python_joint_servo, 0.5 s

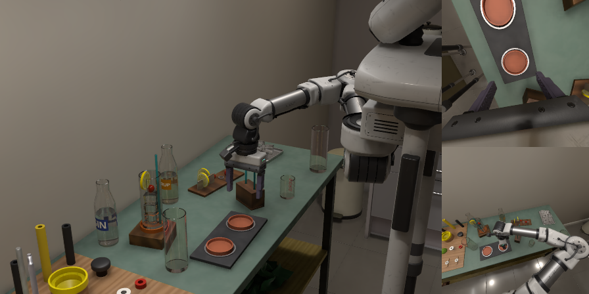R joints 72 103 -85 134 -76 82 -26, 580 -9 967, 0 4 -100, 100 -3 0, 84. Torso joints 651. Base. Camera -40 1275 1701, 44 -81 -39, -88 -47 -1
arm.servo_j([1.253, 1.799, -1.481, 2.344, -1.327, 1.434, -0.458])
arm.gripper.move(0.084)
torso.move(0.651)
base.move(0.000, 0.000, 0.000)

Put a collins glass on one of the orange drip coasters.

arm.servo_j([1.456, 1.833, -1.167, 2.227, -1.048, 1.605, -0.628])
